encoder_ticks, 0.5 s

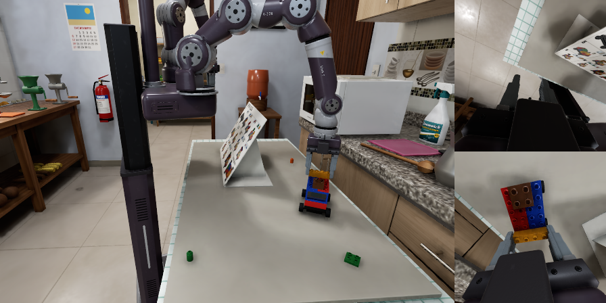R joints 27 49 25 88 0 17 103, 417 -372 928, 1 0 -100, -75 66 -1, 63. L joints 40 -6 33 118 0 34 -41, 265 362 1138, 0 0 -100, -2 -100 0, 40. Torso joints 860. Base. Camera -119 -949 1262, 32 88 -34, 94 -34 1
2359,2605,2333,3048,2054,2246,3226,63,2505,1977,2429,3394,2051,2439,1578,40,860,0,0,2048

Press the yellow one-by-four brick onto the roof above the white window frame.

2360,2625,2335,3035,2054,2241,3224,54,2502,1976,2428,3394,2050,2442,1583,40,859,0,0,2048
